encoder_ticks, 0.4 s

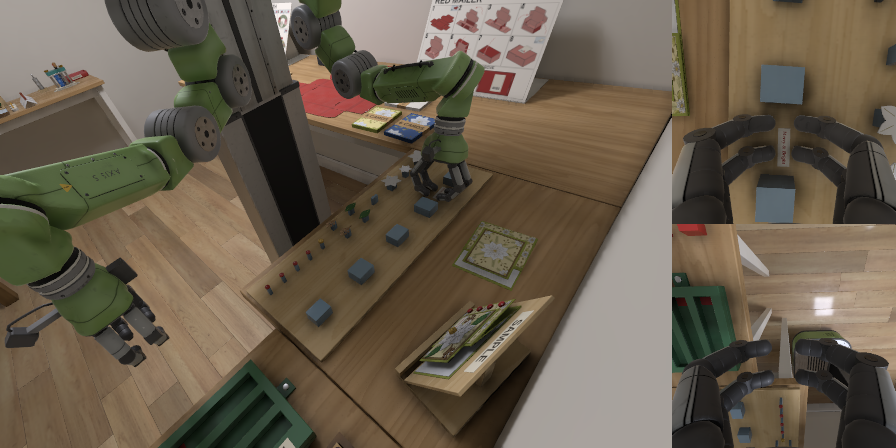R joints 56 -27 96 42 122 147 -115, 299 -514 910, 0 3 -100, -100 -1 0, 22, tips 18 -19 131, 18 19 130, -18 19 131, -18 -19 130. L joints -6 -38 75 66 60 -126 56, 416 97 814, 1 -26 -97, -100 -5 0, 17, tips 19 17 131, 18 -17 130, -18 -17 130, -18 16 131. Torso joints 678. Base. Camera 731 -429 1312, -60 43 -67, 70 69 -18
2686,1737,3143,2523,3433,3722,734,22,18,-19,131,18,19,130,-18,19,131,-18,-19,130,1980,1619,2905,2798,2725,619,2687,17,19,17,131,18,-17,130,-18,-17,130,-18,16,131,678,0,0,2048

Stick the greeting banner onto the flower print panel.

2686,1737,3143,2523,3433,3722,735,22,18,-20,131,18,19,130,-18,19,130,-18,-19,130,1980,1619,2904,2798,2724,620,2687,9,19,12,130,18,-12,129,-18,-12,129,-18,12,130,678,0,0,2048
